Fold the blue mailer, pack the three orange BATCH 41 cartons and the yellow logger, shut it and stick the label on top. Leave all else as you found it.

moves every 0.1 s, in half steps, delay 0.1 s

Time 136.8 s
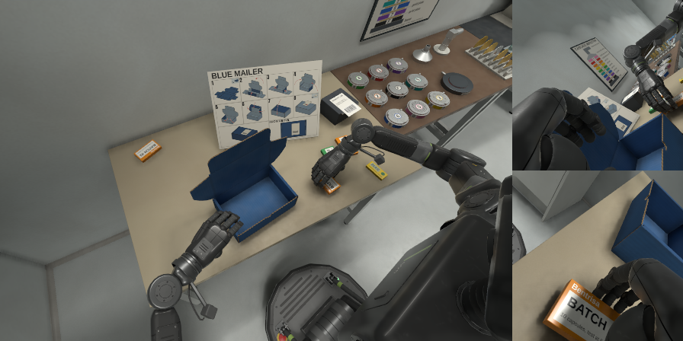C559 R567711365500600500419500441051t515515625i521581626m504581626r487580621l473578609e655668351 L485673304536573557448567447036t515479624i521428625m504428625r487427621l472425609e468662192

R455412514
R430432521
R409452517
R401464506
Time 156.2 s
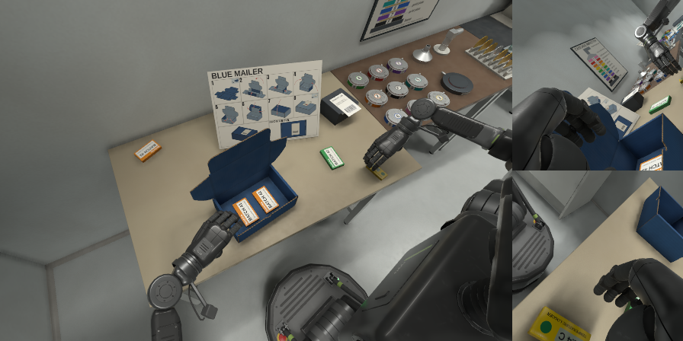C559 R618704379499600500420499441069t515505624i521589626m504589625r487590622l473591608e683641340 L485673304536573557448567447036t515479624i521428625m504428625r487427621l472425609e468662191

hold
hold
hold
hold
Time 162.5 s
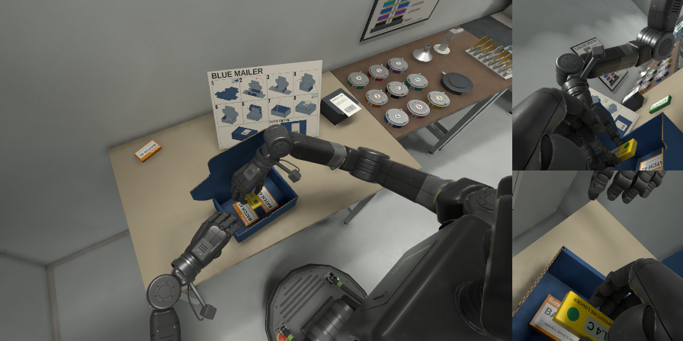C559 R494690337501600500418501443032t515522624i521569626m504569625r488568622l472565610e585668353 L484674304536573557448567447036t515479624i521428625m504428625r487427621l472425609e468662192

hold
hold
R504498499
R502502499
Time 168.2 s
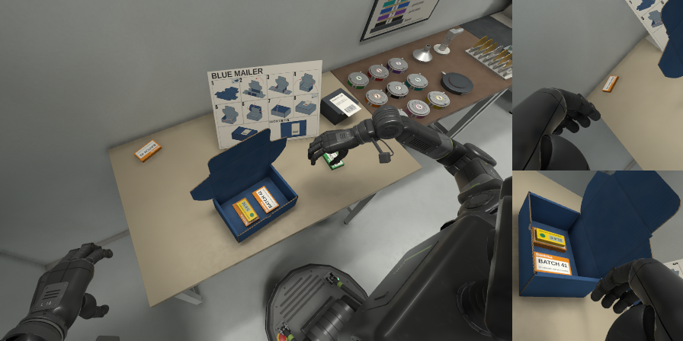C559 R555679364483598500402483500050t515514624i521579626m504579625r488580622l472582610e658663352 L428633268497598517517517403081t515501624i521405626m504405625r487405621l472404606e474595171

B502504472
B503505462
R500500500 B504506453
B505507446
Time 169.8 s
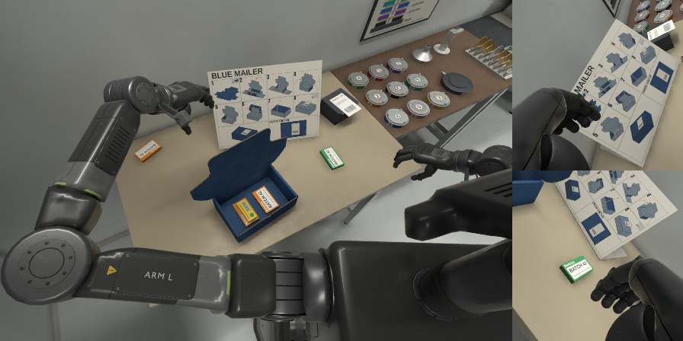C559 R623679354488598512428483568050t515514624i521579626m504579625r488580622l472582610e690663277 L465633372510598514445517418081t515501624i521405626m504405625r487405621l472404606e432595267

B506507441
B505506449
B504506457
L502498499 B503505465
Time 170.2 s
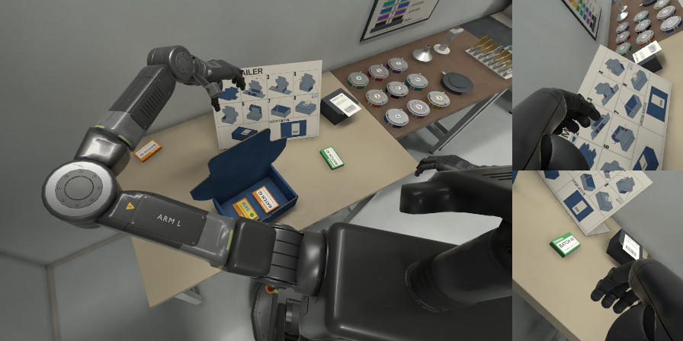C559 R636679345490598514441483579050t515514624i521579626m504579625r488580622l472582610e688663257 L483633390512599513432517428081t515501624i521405626m504405625r487405621l472404606e433595294

B502503474
B501501484
hold
hold
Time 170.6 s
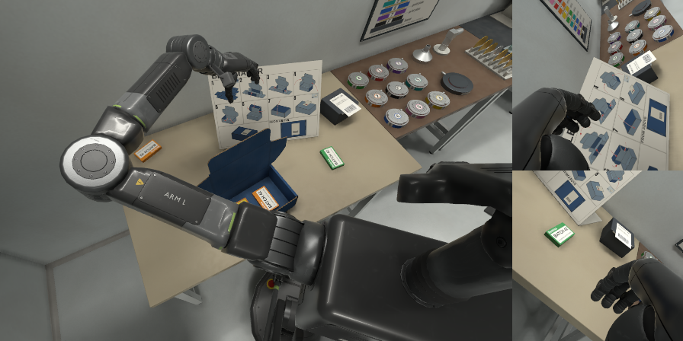C559 R641679341491598515446483582050t515514624i521579626m504579625r488580622l472582610e687663248 L491633396513598512428517433081t515501624i521405626m504405625r487405621l472404606e435595306

hold
hold
hold
L474506502498486501500
L444514503497472500500
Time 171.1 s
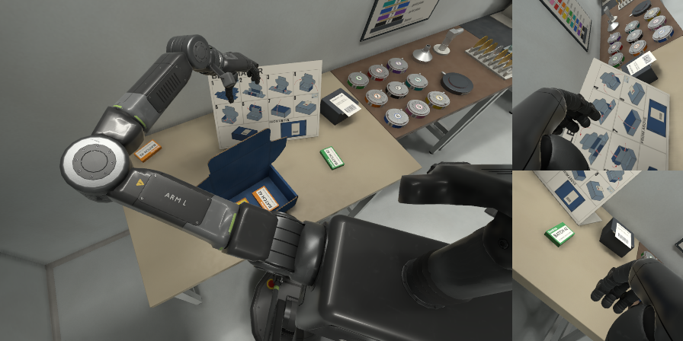C559 R641679341491598515446483582050t515514624i521579626m504579625r488580622l472582610e687663248 L491633396513598512428517433081t515501624i521405626m504405625r487405621l472404606e435595306

L415520505494458499500e497478457
L402524505494452499500e504462456
L395526506494448502500e510456461
L397526507494448502500e513458472
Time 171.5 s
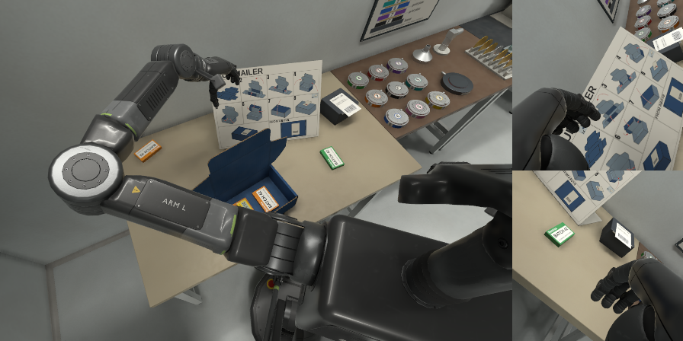C559 R641679341491598515446483582050t515514624i521579626m504579625r488580622l472582610e687663248 L476637397510599512448515416081t515501624i521405626m504405625r487405621l472404606e434592298

L398530509493448501500e518458484
L398534509493450501500e519460495
L401540506494450502500
L402544505494450502500
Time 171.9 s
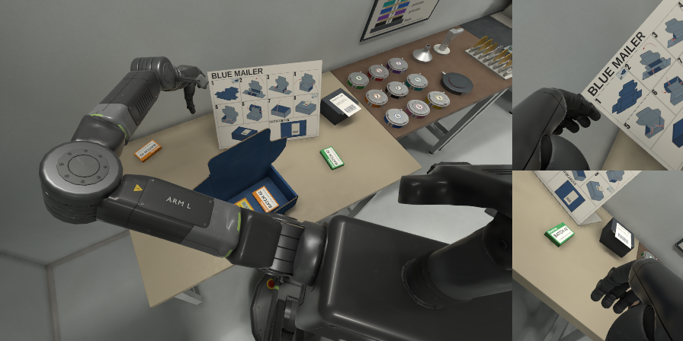C559 R641679341491598515446483582050t515514624i521579626m504579625r488580622l472582610e687663248 L454644398507599510482511402081t515501624i521405626m504405625r487405621l472404606e437584294

L405550505494452502500
L407556504494452502500
L413562502494454502500
L416566502496456501500e527490560
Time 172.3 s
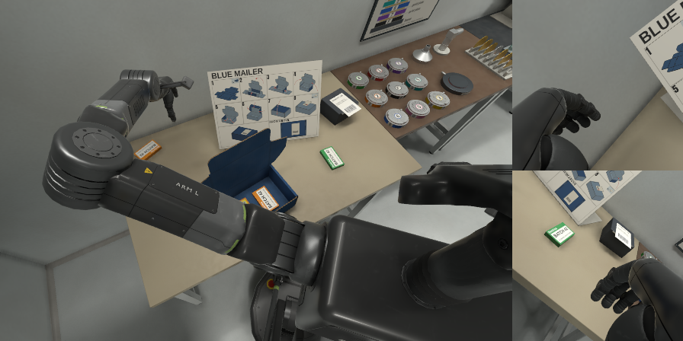C559 R641679341491598515446483582050t515514624i521579626m504579625r488580622l472582610e687663248 L433654399503600507517506402081t515501624i521405626m504405625r487405621l472404606e441579299

L418570503496456501500
L418568503496456501500
L417568501496458501500
L419570500496458501500
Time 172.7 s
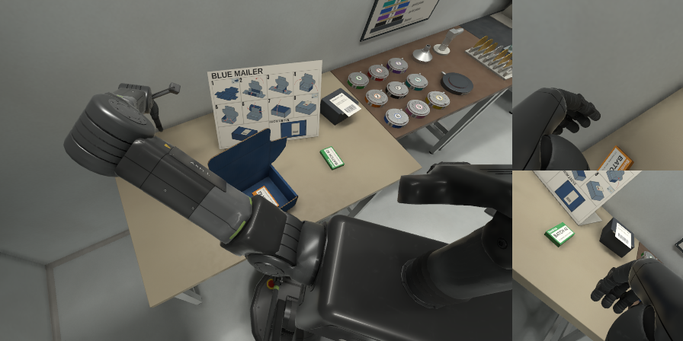C559 R641679341491598515446483582050t515514624i521579626m504579625r488580622l472582610e687663248 L418667399502600504544503410081t515501624i521405626m504405625r487405621l472404606e446579313

L421576503494460502500
L428578505496464501500
L447588511497474500500e501580553
L464596513498484501500e501588550
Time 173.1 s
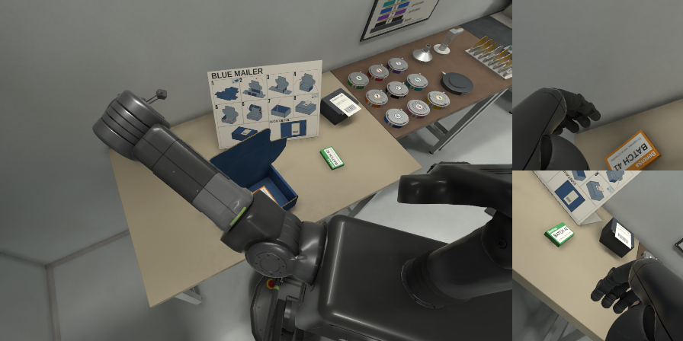C559 R641679341491598515446483582050t515514624i521579626m504579625r488580622l472582610e687663248 L399684399501600501570500428081t515501624i521405626m504405625r487405621l472404606e446591325

L481586512
L492566509501498502500
L498534507
L501510502
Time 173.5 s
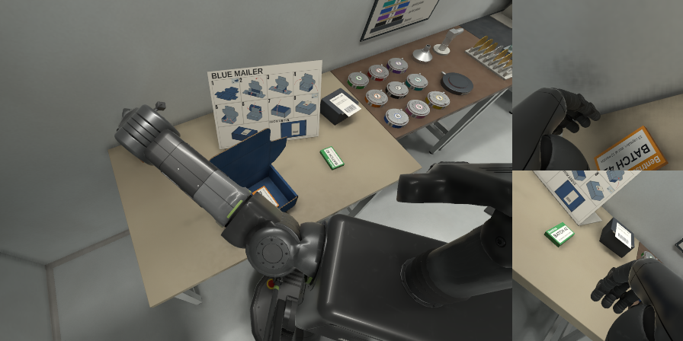C559 R641679341491598515446483582050t515514624i521579626m504579625r488580622l472582610e687663248 L393702402500600500575499434081t515501624i521405626m504405625r487405621l472404606e446607333

L503498500500500500500
hold
hold
hold
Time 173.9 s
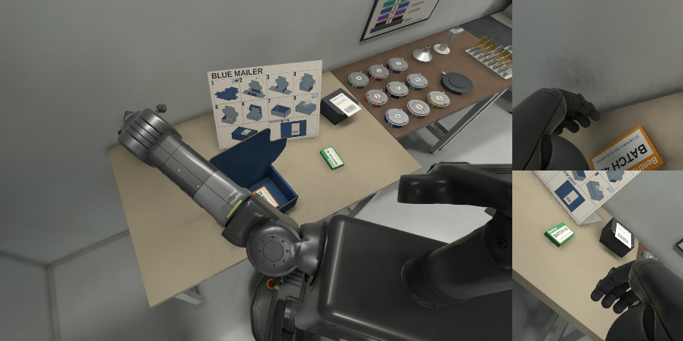C559 R641679341491598515446483583050t515514624i521579626m504579625r488580622l472582610e687663248 L393704402500600500575500434081t515501624i521405626m504405625r487405621l472404606e446609333

R502504499 L502502499e492508493
R502520499e512500499 L503518498e478532474
R503538500e519506498 L502536499e464560460
R500546500498500501500e520514500 L502544499e462578454
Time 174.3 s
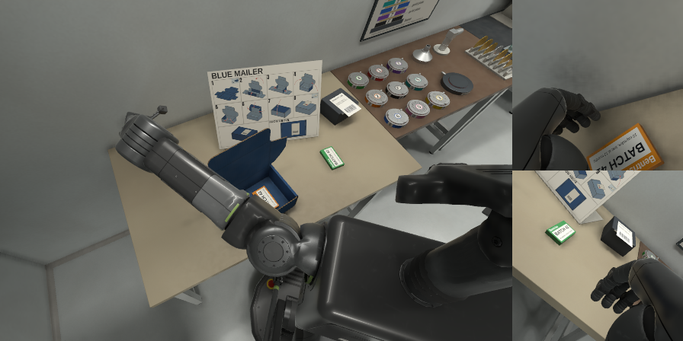C559 R641682341491599515446483583050t515514624i521579626m504579625r488580622l472582610e688663247 L393707402500600500575500434081t515501624i521405626m504405625r487405621l472404606e444611331

R500538500e517516499 L501536502e466576456
R503524500e514506499 L501522502e475562464
R504508499502500499500e510494497 Le484536477
L502494499
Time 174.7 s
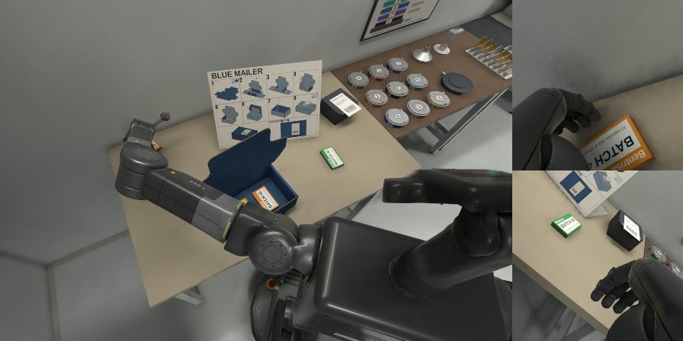C559 R641689341491599514446483583050t515514624i521579626m504579625r488580622l472582610e691666247 L393714402500600500575500434081t515501624i521405626m504405625r487405621l472404606e437626322

hold
hold
hold
L502506499
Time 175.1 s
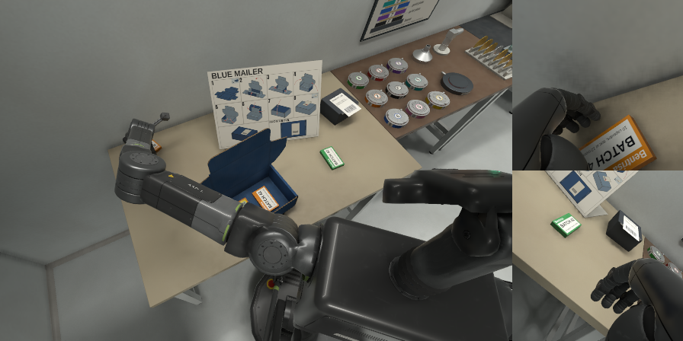C559 R641689341491599515446483582050t515514624i521579626m504579625r488580622l472582610e692665247 L393713402500600500575500434081t515501624i521405626m504405625r487405621l472404606e436628321

L500512497500498500500
L499516496
L499514496
hold
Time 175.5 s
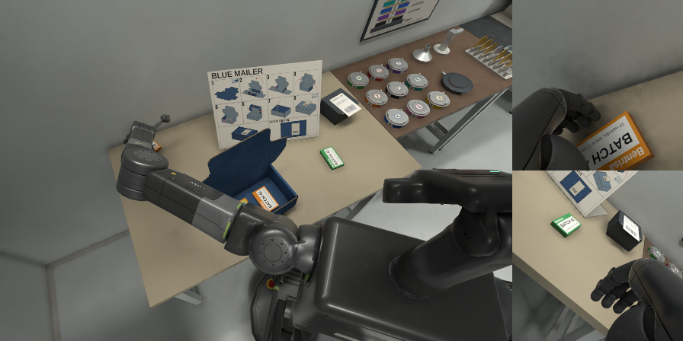C559 R641689341491599515446483582050t515514624i521579626m504579625r488580622l472582610e692665247 L393716402500600500576500434081t515501624i521405626m504405625r487405621l472404606e437628322

L502500499
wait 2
Lt500494500i500505500m500506500r500506500l500505502
Lt500488500i500510500m500512500r500512500l500510503
Lt500487500i500511500m500512500r500513500l500510502
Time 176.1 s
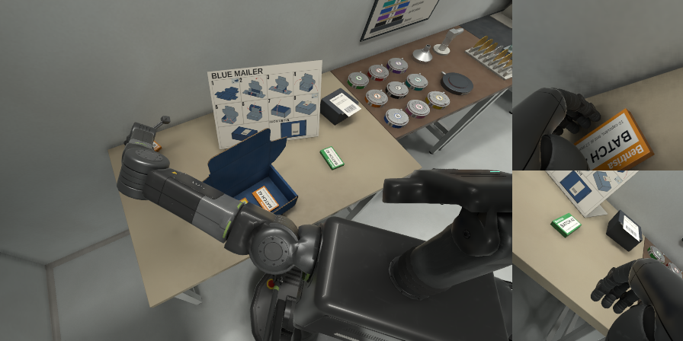C559 R641689341491599515446483582050t515514624i521579626m504579625r488580622l472582610e692665247 L392717401500600500576500434074t515498624i521408626m504409625r487408621l472407608e437628323

Lt500488500i500511500m500511500r500511500l500507501
Lt500496500i500504500m500505500r500505500l500505500
Lt500502500i500505500m500504500r500503500l500505500
Lt500498500i500501500m499500500r500504500l500506500
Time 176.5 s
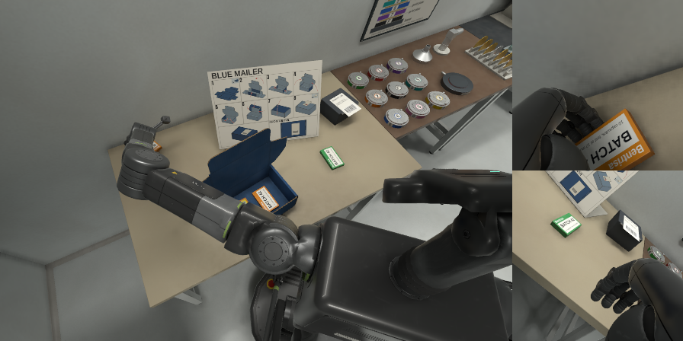C559 R641689341491599515446483582050t515514624i521579626m504579625r488580622l472582610e692665247 L392717401500600500576500434053t515488624i521419626m504420625r487420621l472417609e437628323

Lt500492500i500503500
Lt501487499i500504499m500502499
Li500505499r500501500
L502482499t500488498i500507499m501504499r500502500l500502500e487506480
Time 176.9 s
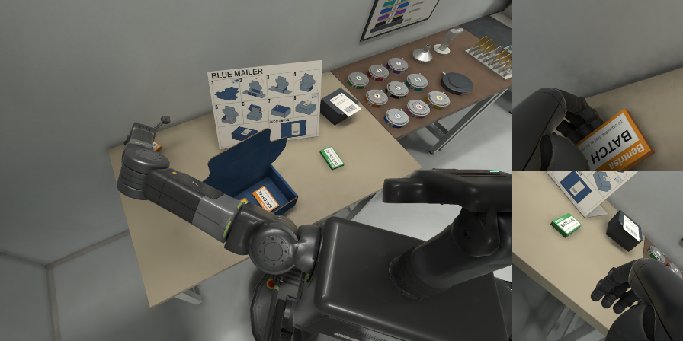C559 R641689341491599515446483582050t515514624i521579626m504579625r488580622l472582610e692665247 L393717401500600500576500434051t516486625i521420625m504420625r487422622l472422609e437628323

L504454495m500504500e473532442
R502498499 L506424495t499489499e466566415
L509404493e476582427
L515396491500504500500e489570447
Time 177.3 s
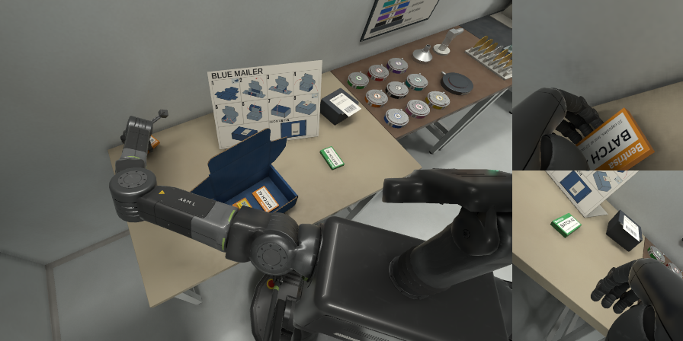C559 R641689341491599515446483582050t515514624i521579626m504579625r488580622l472582610e692665247 L393707401500600500576500435050t516486624i521421625m504421625r487422622l472424609e433635313

L528392493501510502500e496544465
L542398492501520502500e498530474
L562406495503530500500e498522478
L575414495503536500500
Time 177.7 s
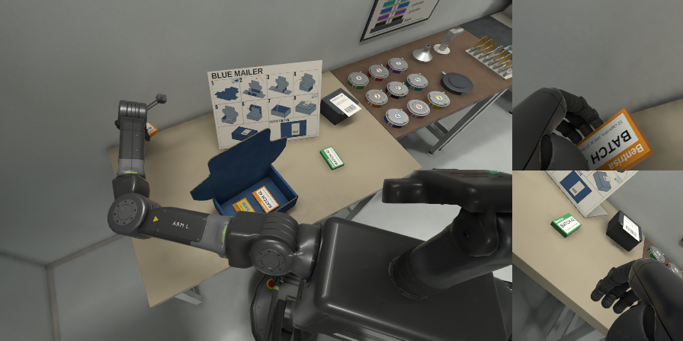C559 R641689341491599515446483582050t515514624i521579626m504579625r488580622l472582610e692665247 L399685399500600502569501428050t515486624i521421625m504421625r487422622l472424609e431646304

L582420497504540499500
L586422499504542499500
L586422499504542499500
L587422498503542500500
